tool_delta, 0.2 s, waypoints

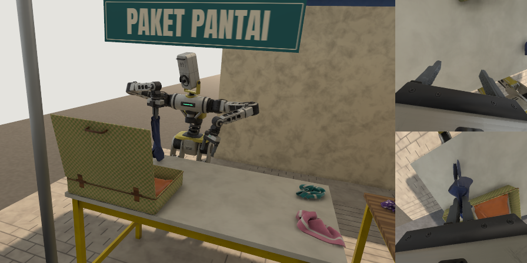R -261 453 1841, 0 100 0, 86 0 -51, 8. L 102 635 1716, -25 97 -4, -64 -14 76, 90. Base. Camera 808, 2 28 96, 100 -6 0

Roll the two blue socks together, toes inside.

R494493471500500504499 L500500500 B500500500
